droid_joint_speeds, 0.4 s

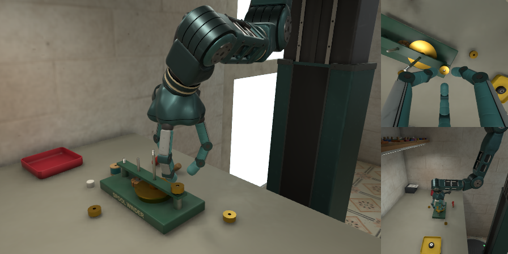R joints -25 6 88 -39 -105 -79, 393 71 108, 0 0 -100, -13 99 0, 34, tips 0 -25 152, 22 13 153, -22 13 153. Torso joints 834. Base. Camera 628 484 340, -51 -80 -31, -84 54 0

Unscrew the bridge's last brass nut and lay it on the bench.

[0.00, 0.01, -0.13, 0.02, 0.10, 0.08, 0.77, 0.000, 0.000, 0.000, 0.000, 0.000, 0.000, 0.000, 0.000, 0.000, 0.000, 0.000, 0.000, 0.000]
